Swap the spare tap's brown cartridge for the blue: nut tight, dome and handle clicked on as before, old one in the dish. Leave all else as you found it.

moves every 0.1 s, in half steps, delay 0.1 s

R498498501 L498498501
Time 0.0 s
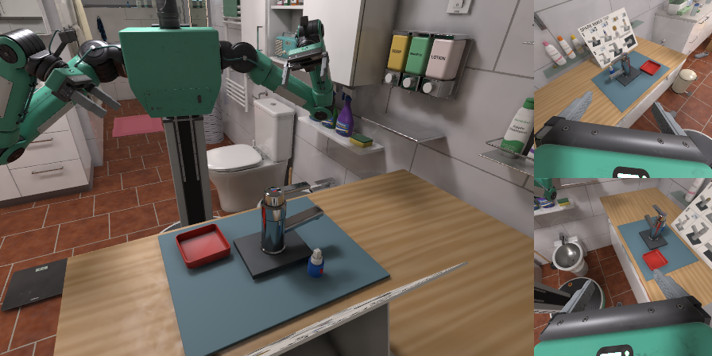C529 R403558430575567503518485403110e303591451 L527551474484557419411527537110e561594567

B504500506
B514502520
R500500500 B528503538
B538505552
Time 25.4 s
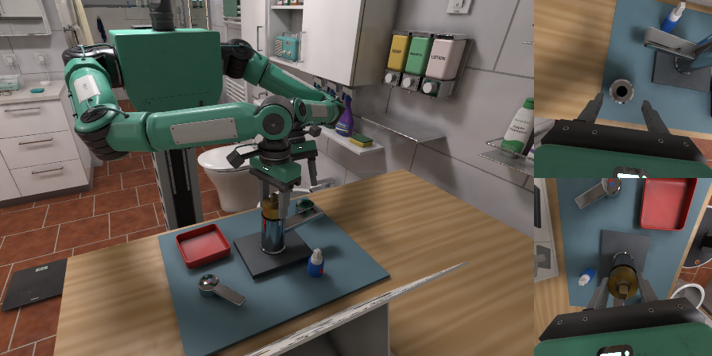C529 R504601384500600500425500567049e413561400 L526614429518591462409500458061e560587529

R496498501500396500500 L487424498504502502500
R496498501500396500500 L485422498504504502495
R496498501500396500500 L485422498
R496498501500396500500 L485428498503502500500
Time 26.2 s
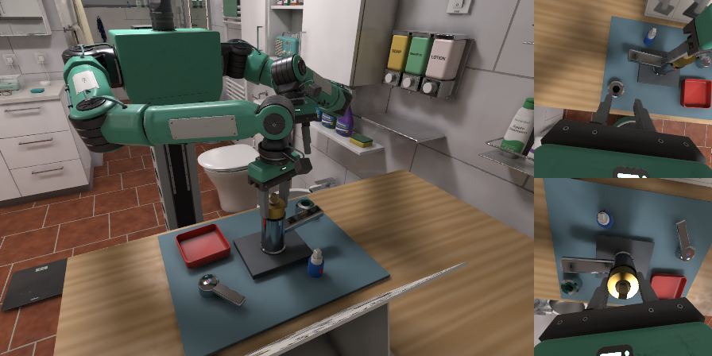C529 R504601384500600500433500426049e412556399 L522588427515592465408500461040e562575517

R496498501500394500500
R496498501500394500500
R494498500500396500500
R494498500500396500500
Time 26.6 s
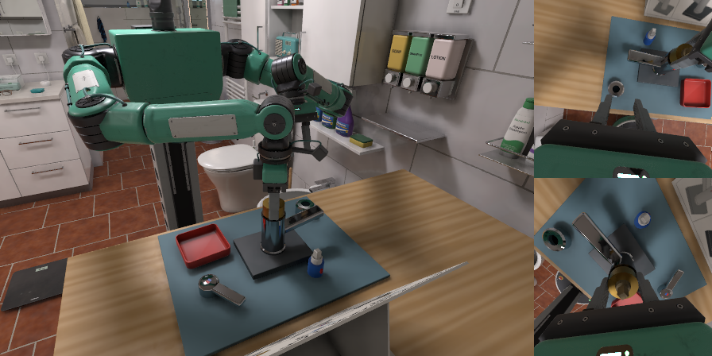C529 R504601384500600500516500401049e412554399 L522588427515593465408500461040e562574516

R494498500500398500500
R494498500500398500500
R494498500500396500500
R494498500500396500500
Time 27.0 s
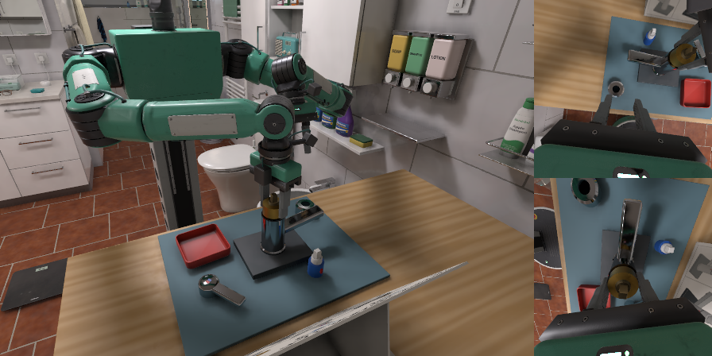C529 R504601384500600500574500433049e412553398 L522588427515593465408500461040e562574516

R496498498500396500500
R496498498500396500500
R496498498500396500500
R496498498500396500500
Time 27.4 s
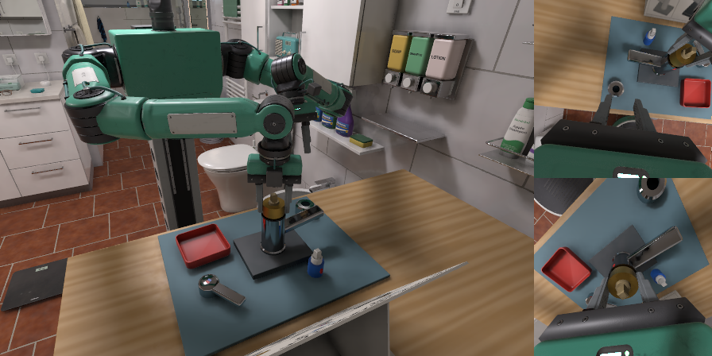C529 R504601384500600500600500505049e412551398 L522588427515593465408500461040e562574516

R496498498500396500500e505502503
R496498498500398500500
R496498498500396500500
R496498498500402500500
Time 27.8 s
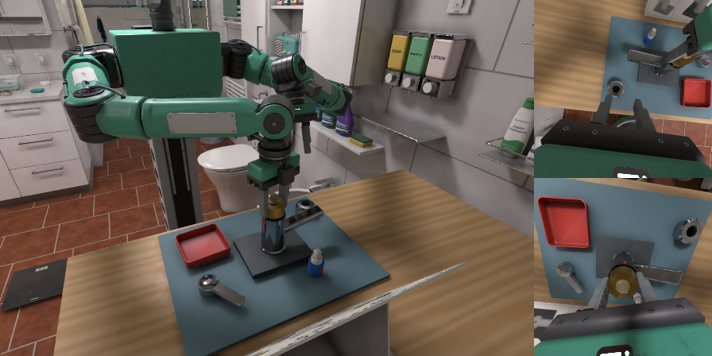C529 R504601384500600500559500581049e412550398 L522588427515593465408500461040e562574516

R496498498500440500500
R497498500500478500500
hold
hold
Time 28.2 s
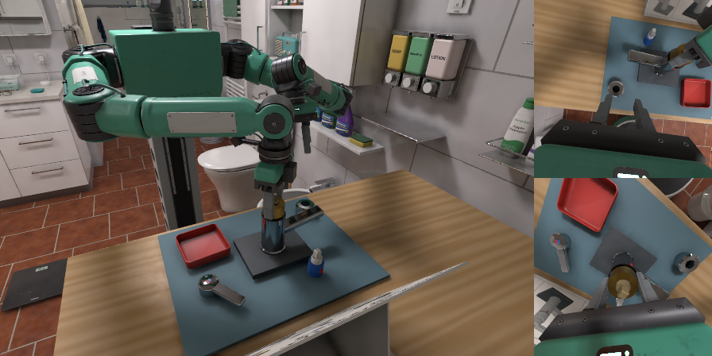C529 R504601384500600500535500594049e412550398 L522588427515593465408500461040e562574516

R497498500500500500510
R497498500500500500508
hold
hold
R497498503500508500500
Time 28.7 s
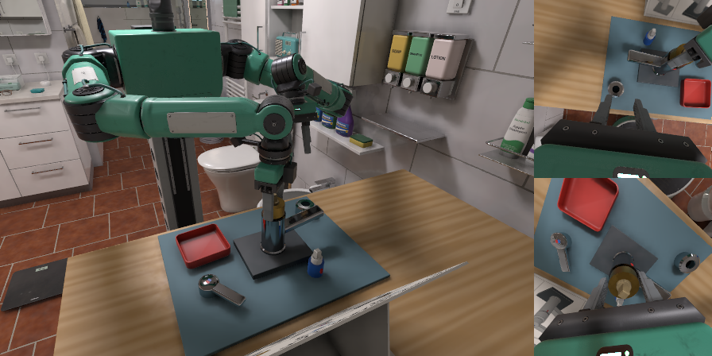C529 R504601384500600500535500594057e412550398 L522588427515593465408500461040e562574516

R496498501500546500500
R496498501500588500500
R497498500500606500500
R498498501500608500500
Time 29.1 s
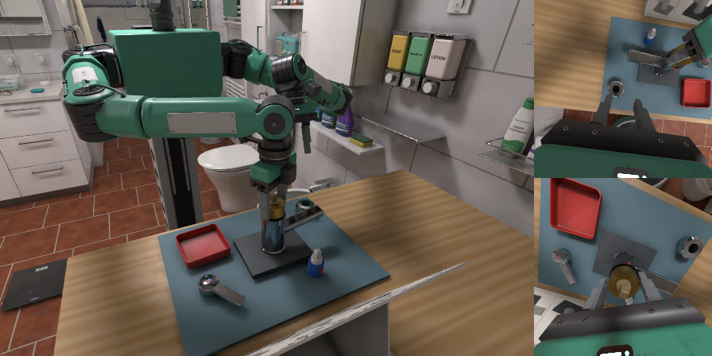C529 R504601384500600500572500569057e412550398 L522588427515593465408500461040e562574516

R497498503499608498500
R497498503499610498500e503514503
R496496501500608500500
R496498501500610500500
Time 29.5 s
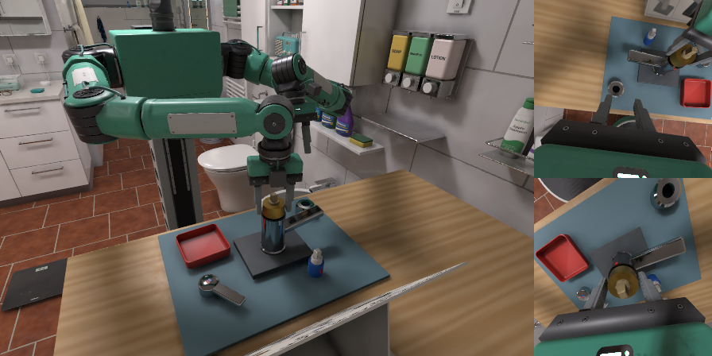C529 R504601384500600500600500505057e412552398 L522588427515593465408500461040e562574516

R497498500500610500500
R497498503500608500500
R497498503500608500500
R497498503499610498500
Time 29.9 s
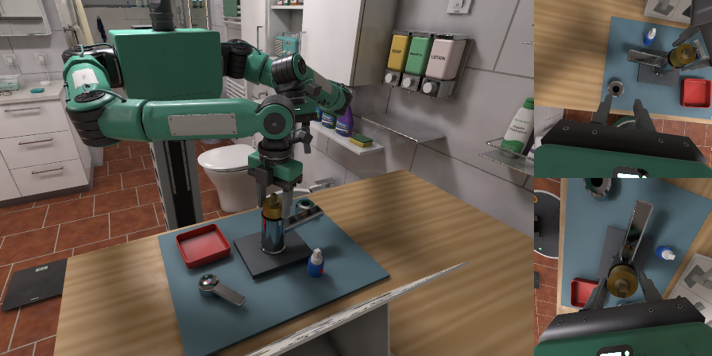C529 R504601384499600500564500424057e412553398 L522588427515593465408500461040e562574516

R497498500499610498500
R497498500500608500500
R496498501500610500500e508516506
R497498503500608500500
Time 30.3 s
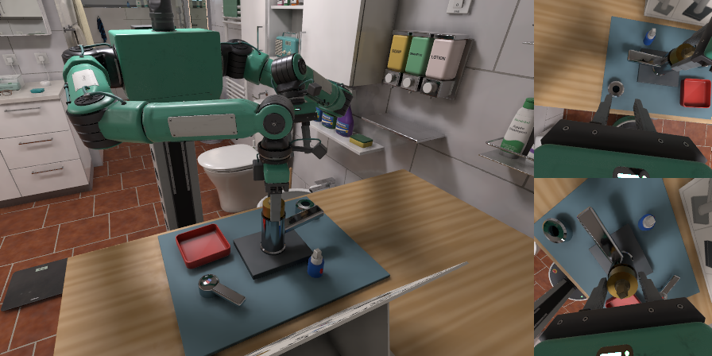C529 R504601384500600500488500401057e412555399 L522588427515593465408501461040e562574516

R497498503500610500500
R496498501500608500500
R497498500500610500500
R497498500500610500500
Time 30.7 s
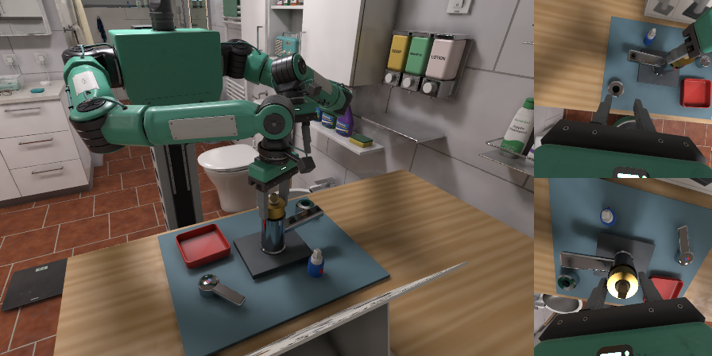C529 R504601384500600500425500434057e412557399 L522588427515593465408500461040e562574516

R497498503500610500500
R497498503500608500500
R497498503500608500500
R497498503500610500500
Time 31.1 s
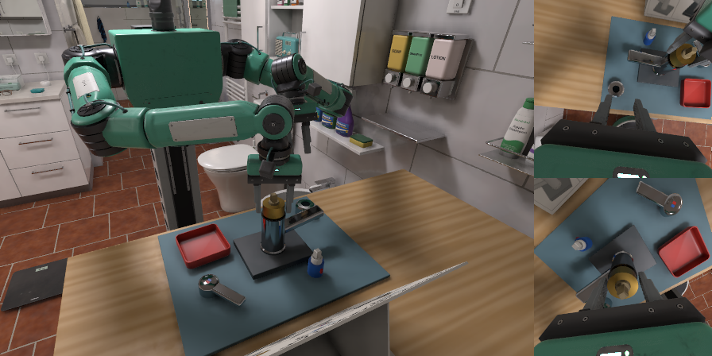C529 R504601384500600500400500510057e412558399 L522588427515593465408500461040e562574516

R496498501498608501500
R497498500498610501500e511514509
R498498501500610500500
R497498503500602500500
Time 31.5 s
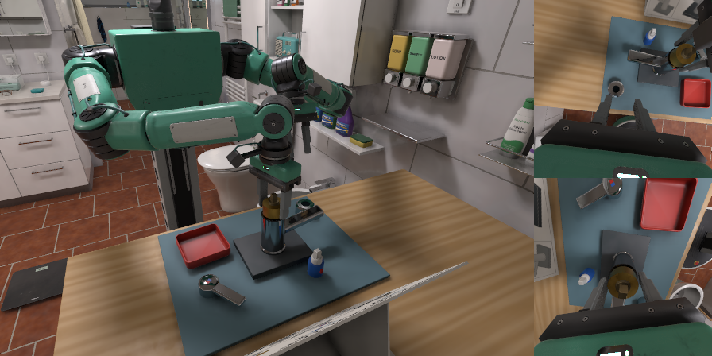C529 R504601384500600500439500580057e413561400 L522588427515593465408500461040e562574516

R496498501500562500500
R496498501500522500500
R496498501500504500500
R497498500500500500482
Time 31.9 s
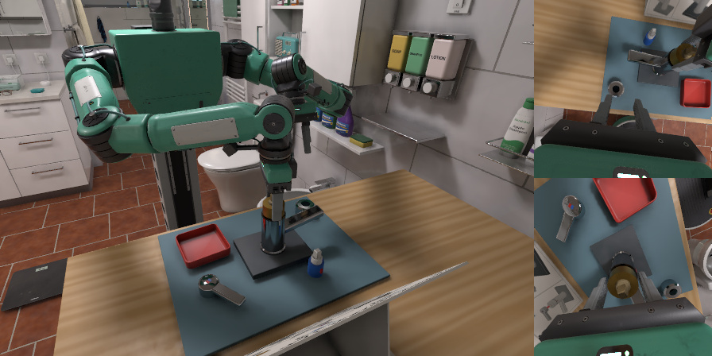C529 R504601384500600500484500599057e414563401 L522588427515593465408500461040e562574516

hold
hold
hold
R497498500499492498500
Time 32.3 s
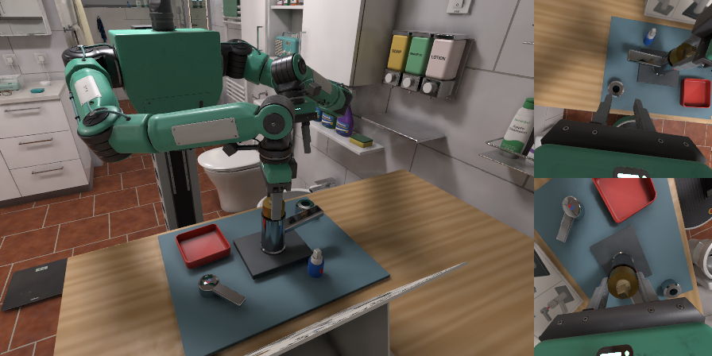C529 R504601384500600500484500599049e414562401 L522588427515593465408500461040e562574516

R497498500499454498500
R497498500500414500500
R497498500500396500500
R497498500502392499500
